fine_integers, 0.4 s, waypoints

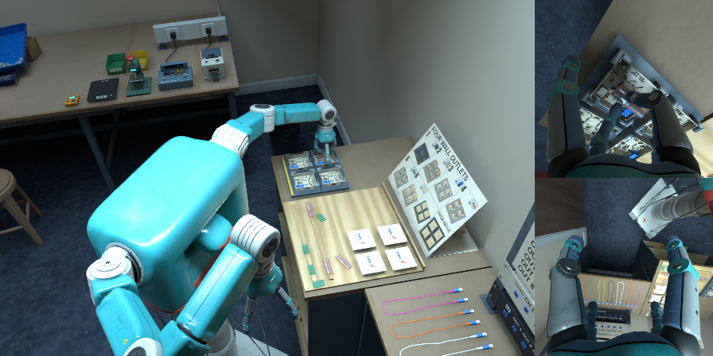R 382 -172 1314, 0 0 -100, 0 100 0, 126, tips 0 -73 123, 72 0 123, 0 72 123, -72 0 123. L 122 801 885, 0 0 -100, 84 54 0, 11, tips 0 13 122, 76 0 122, 0 -12 122, -76 0 122. Base. Camera 682 -598 2170, -38 62 -69, 88 47 -7
38157,-17219,131435,1,-31387,10,12610,0,-7256,12321,7238,0,12328,0,7238,12328,-7239,0,12328,12203,80097,88451,15041,27573,82,1122,0,1309,12219,7565,0,12185,0,-1152,12228,-7623,0,12172,0,0,0

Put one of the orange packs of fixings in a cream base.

38172,-17214,131418,1,-31388,19,12610,0,-7253,12323,7235,0,12329,0,7235,12329,-7235,0,12329,11904,80954,87792,14103,28137,169,0,0,388,11709,7538,0,12143,0,310,11403,-7589,0,12187,-2,6,-5
